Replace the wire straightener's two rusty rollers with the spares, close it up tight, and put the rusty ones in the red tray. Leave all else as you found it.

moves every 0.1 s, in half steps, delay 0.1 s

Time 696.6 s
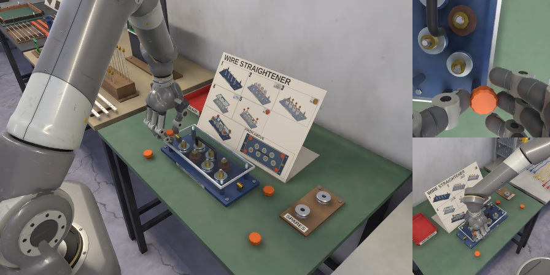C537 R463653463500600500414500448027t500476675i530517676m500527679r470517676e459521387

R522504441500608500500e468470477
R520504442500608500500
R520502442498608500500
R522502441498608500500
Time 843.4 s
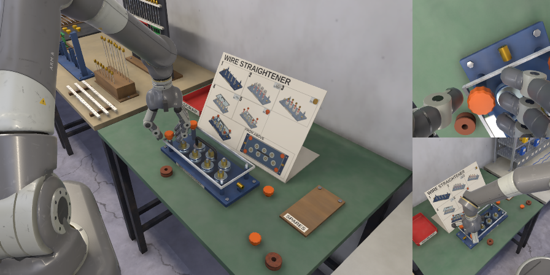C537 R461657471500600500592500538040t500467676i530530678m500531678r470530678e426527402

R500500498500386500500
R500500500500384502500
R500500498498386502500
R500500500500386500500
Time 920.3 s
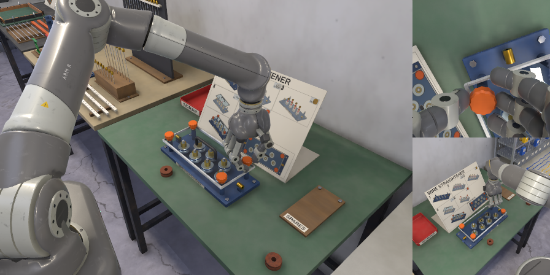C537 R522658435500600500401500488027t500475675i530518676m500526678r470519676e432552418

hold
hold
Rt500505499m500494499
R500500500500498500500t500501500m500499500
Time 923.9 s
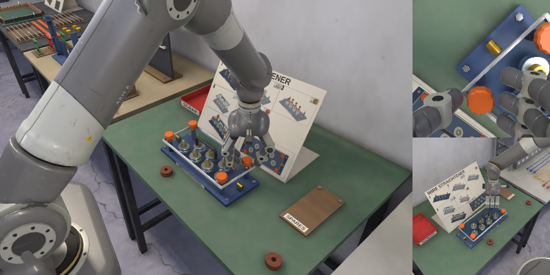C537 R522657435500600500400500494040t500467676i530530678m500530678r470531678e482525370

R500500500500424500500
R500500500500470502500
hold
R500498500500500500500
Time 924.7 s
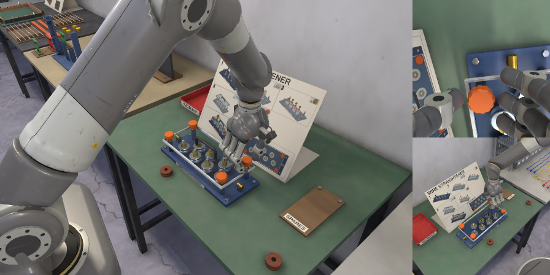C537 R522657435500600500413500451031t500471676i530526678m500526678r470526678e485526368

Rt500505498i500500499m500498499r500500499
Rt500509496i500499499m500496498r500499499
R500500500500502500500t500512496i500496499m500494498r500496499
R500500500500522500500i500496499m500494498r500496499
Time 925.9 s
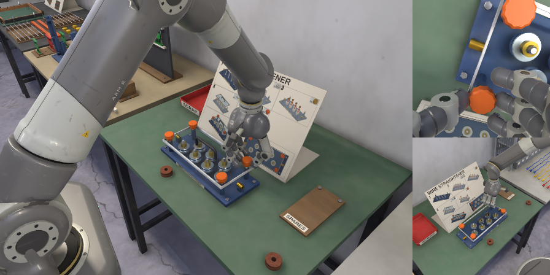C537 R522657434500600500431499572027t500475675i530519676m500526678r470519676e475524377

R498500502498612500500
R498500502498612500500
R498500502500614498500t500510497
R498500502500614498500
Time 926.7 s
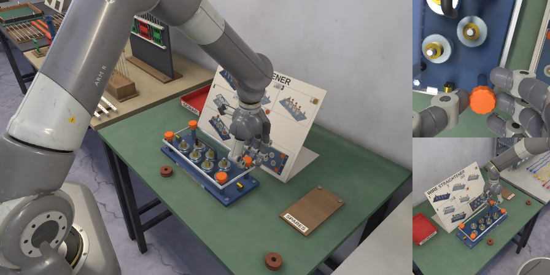C537 R522658434500600500582500558026t500476675i530518676m500526678r470518676e462525389

R502500502500612500500
R502500502498612500500
R502500500498612500500
R502500500500612498500
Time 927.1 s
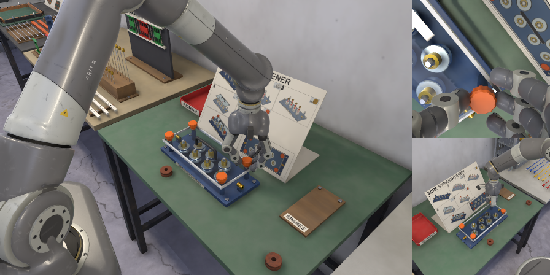C537 R522658435499600500597501476026t500476675i530518676m500526678r470518676e455527396

R502500498500612498500
R502500498500612500500e464524538
R502500498500612500500
R502500498500612500500
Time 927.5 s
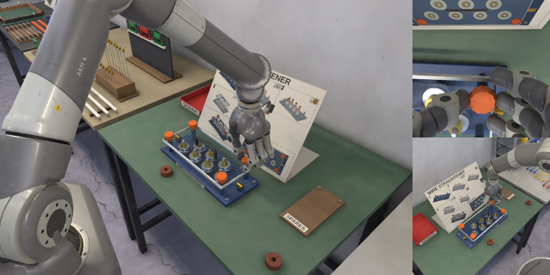C537 R522658435500600500545500410026t500476675i530518676m500526678r470518676e447532403

R502500496500612500500
R502500496500612500500
R500500496500610500500i500499500m500490497r500499500
R500500496498612500500
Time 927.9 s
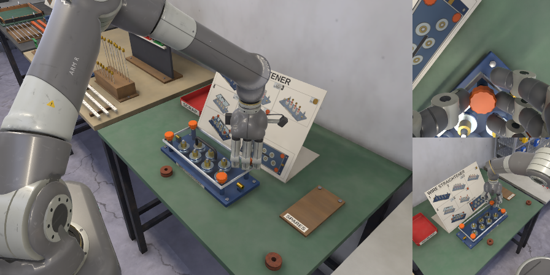C537 R522658435500600500461500408026t500476676i530518676m500526678r470518676e440540411

R500500496498612500500
R500500496500612500500
R498500496500610500500
R498500498500578500500
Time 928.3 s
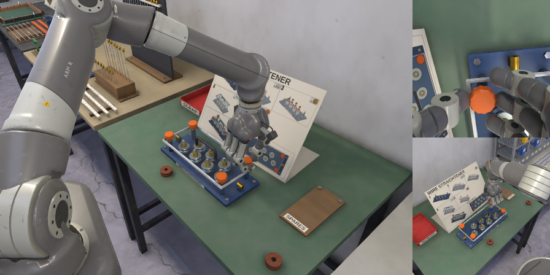C537 R522658435500600500405500469026t500476676i530517676m500525678r470517676e433550417

R498500498500532500500t500511497
hold
hold
Rt500507498m500493498
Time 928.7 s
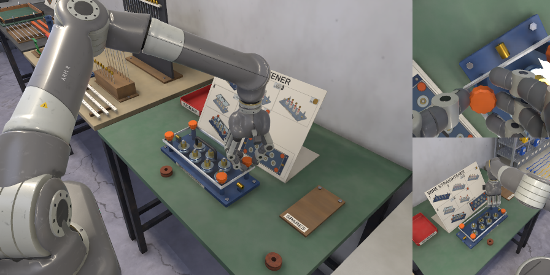C537 R522658435500600500400500493026t500476676i530517676m500526678r470517676e432552418

R498500498500496500500t500501500m500498500
R498500498500488500500t500499500i500501500m500501500r500501500
R498500498500474500500t500497500i500503500m500502500r500503500
R498500498500438500500t500497499i500504500m500504499r500504500
R498500500500402500500t500495499i500507500m500505499r500508500
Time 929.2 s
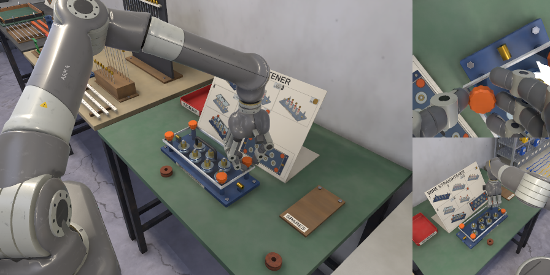C537 R522658435500600500403500477031t500473676i530519676m500527678r470519676e433548416

R500500500500386500500t500494499i500509501m500504500r500509501
R500500500498384500500i500508502m500501501r500508502
R500498500498386500500t500497500i500506501r500506501
R500498500500386500500i500504501m500499500r500503501e531466469
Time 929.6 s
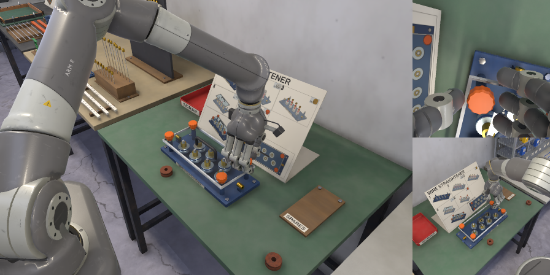C537 R522658435500600500454500411040t500467675i530528677m500531678r470528678e441538409

R500500498500386500500
R500500498500386500500r500501500
R502498500500386502500
R502498500500386502500
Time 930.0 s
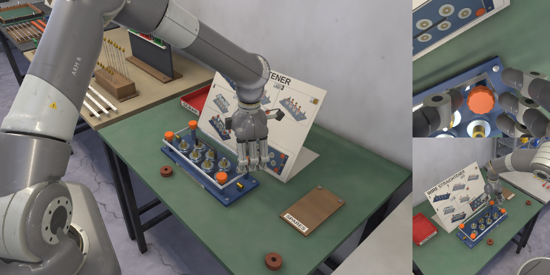C537 R522658435500600500539500408040t500467675i530530678m500530678r470530678e448532402

R500500500500386500500
R498500500500384500500
R500500500500386502500
R502498500500386502500
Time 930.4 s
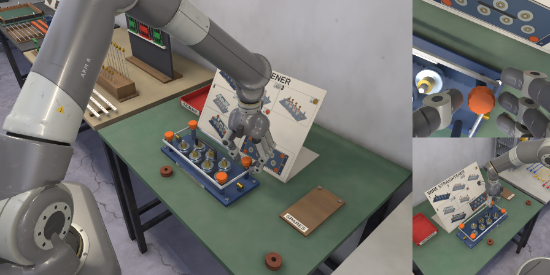C537 R522658435500600500596500472040t500467675i530530678m500530678r470530678e456527394

R500500498500386500500
R498498500502386500500e527488471
R500500500500386502500
R500500500500386500500
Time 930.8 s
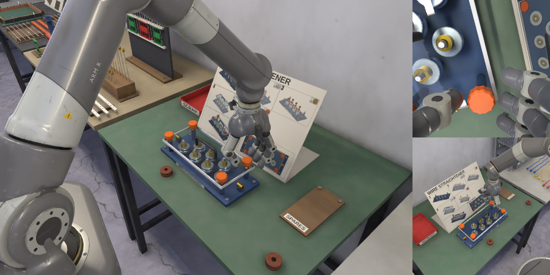C537 R522658435500600500583500556040t500467675i530530678m500530678r470530678e463524388

R500500500500386500500
R500498498500386500500
R500500498500386502500
R500500500500386502500
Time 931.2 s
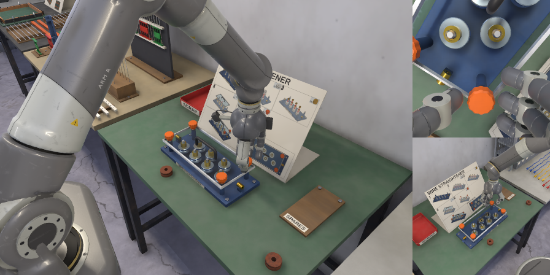C537 R522658435500600500509500600040t500467675i530530678m500530678r470530678e470523381

R500500500500386500500
R500500500500386500500
R500500500500388500500e524504479
R502500500500390500500
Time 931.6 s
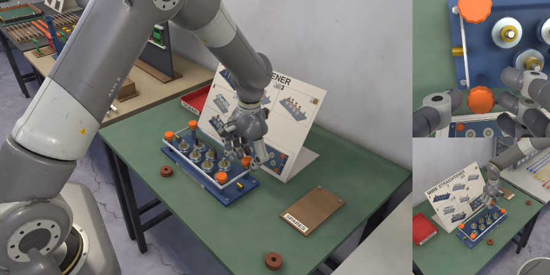C537 R522658435500600500429500571040t500467675i530530678m500530678r470530678e476524375

R500500500500390500500
R500500500500392500500
R500500500500392500500
R500500500500392500500
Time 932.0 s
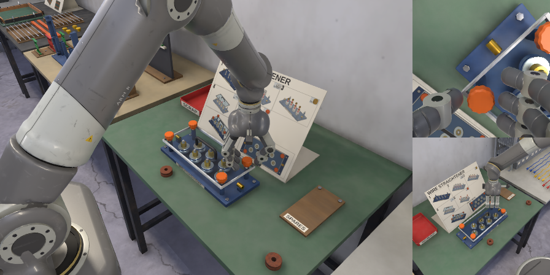C537 R522658435500600500400500494040t500467675i530530678m500530678r470530678e482525370

R500500500500424500500
R500500500500470502500
R498500500
hold
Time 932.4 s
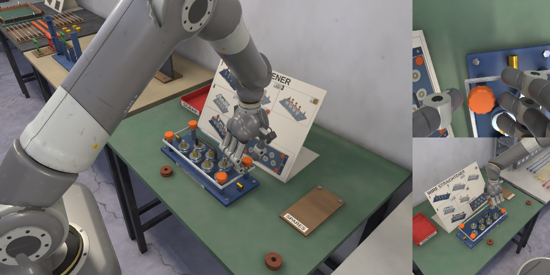C537 R522658435500600500413500451040t500467675i530530678m500530678r470530678e485526368

hold
hold
Rt500505500i500495500m500494500r500495500
Rt500511500i500489500m500488500r500489500
Rt500511500i500489500r500489500
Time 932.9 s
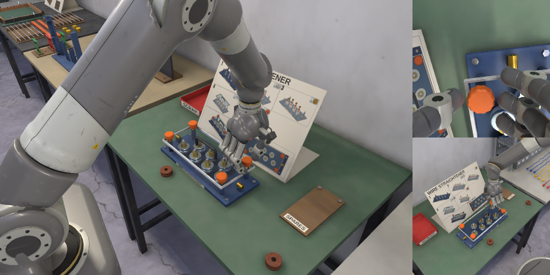C537 R522658435500600500413500451032t500470675i530526678m500526678r470527678e485526368

Rt500506500i500495500m500494499r500495500
Rt500501500i500501500m500497499r500501500
Rt500505498i500500499m500494498r500500499
Rt500509497i500497499m500492498r500497499
Rt500512496i500495499m500491497r500495499
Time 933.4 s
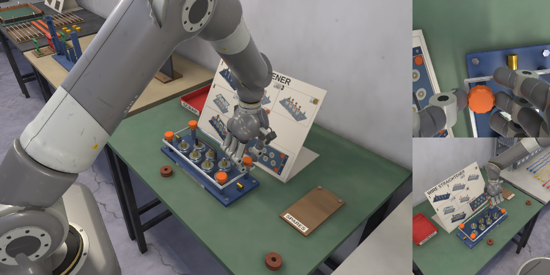C537 R522658435500600500413500451027t500473676i530521677m500524679r470521677e485526368

R500500500500508500500i500496499r500496499
R500500500500536500500t500512496i500497499m500490497r500497499
R498500498500568498500m500489497
R498500498500592498500r500498500e472490525
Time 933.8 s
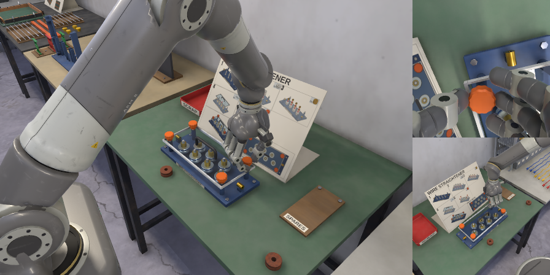C537 R522658435500600500403500477026t500475676i530517676m500525679r470517676e483526369

R498500498500606500500i500499500
R498500500500612500500
R498500500500614500500
R498500500500612500500
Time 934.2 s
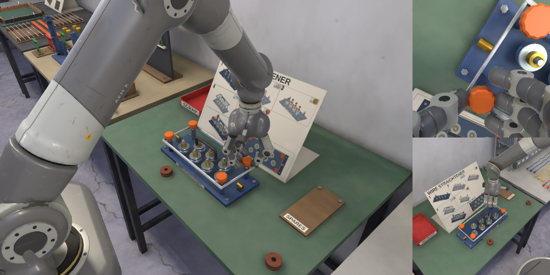C537 R522658435500600500417500556026t500475676i530516676m500525679r470515676e477524375

R498500500500612500500
R498500500500612500500
R498500500500614500500e465500534
R498500500498612500500
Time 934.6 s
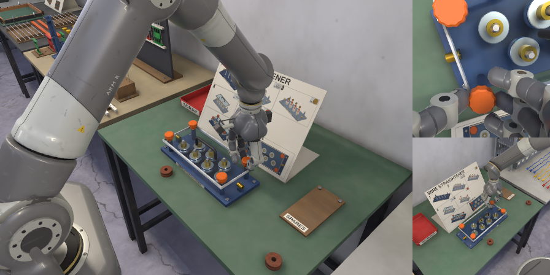C537 R522658434499600501489499599026t500475676i530516676m500525679r470515676e471524381

R498500502498610498500
R500500502500612498500
R500500502500612500500
R500500502500610500500
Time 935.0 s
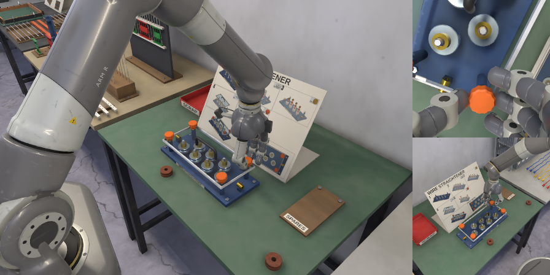C537 R522658434500600500568500573026t500475676i530516676m500525679r470515676e464524387

R500500502500612500500
R500500500500612500500
R500500500500612500500
R500500500498610500500
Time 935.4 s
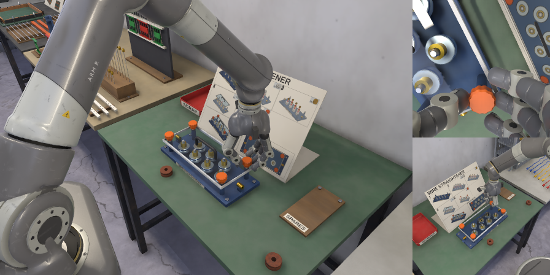C537 R522658435500600500600500496026t500475676i530516676m500525679r470515676e458526393

R502500500498610500500e464520538
R502500500500612500500
R502500500500612500500
R502500498500612500500
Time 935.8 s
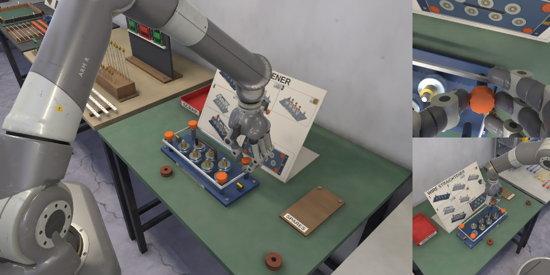C537 R522658435500600500563500422026t500475676i530516676m500525679r470515676e450530401

R502500498500612500500
R502500498500612500500
R502500498500612500500
R500500498500610500500
